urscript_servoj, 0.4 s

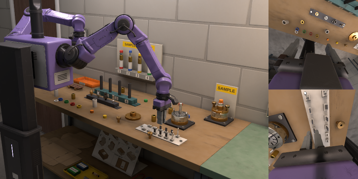R joints 152 42 -53 100 12 -35 -137, 263 -635 60, 0 0 -100, -99 17 0, 14. L joints 129 21 78 110 95 99 -127, 358 -4 307, 0 0 -100, 0 -100 0, 94. Torso joints 778. Base. Camera -957 -1215 646, 81 50 -30, 53 -85 2
servoj([2.6447, 0.7307, -0.9193, 1.7506, 0.2011, -0.6182, -2.3826]) # right
rq_move(217) # right
servoj([2.2490, 0.3698, 1.3699, 1.9222, 1.6612, 1.7198, -2.2248]) # left
rq_move(0) # left
set_torso([0.778])
set_base([0.000, 0.000, 0.0000])

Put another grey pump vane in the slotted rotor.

servoj([2.6169, 0.7741, -0.8991, 1.7408, 0.1757, -0.5753, -2.4053]) # right
servoj([2.2494, 0.3704, 1.3701, 1.9234, 1.6610, 1.7196, -2.2242]) # left
set_base([0.000, 0.000, 0.0001])
